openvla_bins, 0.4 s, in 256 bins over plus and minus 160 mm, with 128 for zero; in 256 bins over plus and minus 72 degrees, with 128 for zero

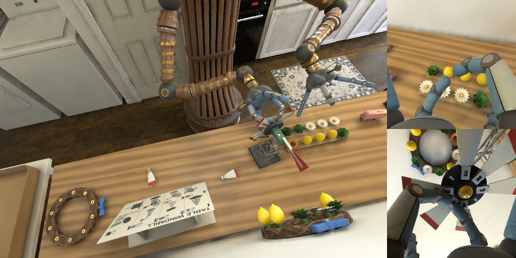R 341 -34 757, 32 84 -44, 95 -31 11, 7, tips 0 -12 164, 139 0 162, 0 14 163, -139 0 163. L 657 -114 838, 43 90 -8, -58 21 -79, 13, tips 0 16 163, 146 0 158, 0 -16 163, -146 0 158. Base. Camera 1754, -9 -46 -88

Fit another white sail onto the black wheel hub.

128 128 128 128 128 128 9 128 123 132 128 128 129 128 137 134 128 128 128 128 128 128 128 128 128 18 128 128 128 128 128 128 128 128 128 128 128 128 128 128 128
